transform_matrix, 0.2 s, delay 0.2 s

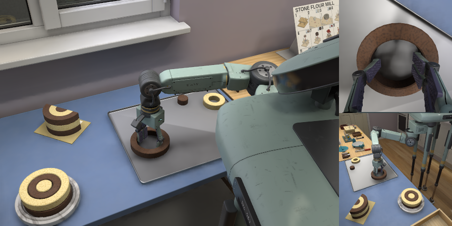R 603 269 35, 0 0 -100, 73 68 0, 66. Base. Camera -283 361 872, 77 -14 -62, -16 -99 2
matrix: -0.679 0.734 0.004 0.603 0.734 0.679 0.001 0.269 -0.002 0.004 -1.000 0.035; gripper: 0.066
base: 0.000 0.000 0.000

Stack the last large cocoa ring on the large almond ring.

matrix: -0.679 0.734 0.004 0.590 0.734 0.679 0.002 0.290 -0.001 0.005 -1.000 0.076; gripper: 0.067
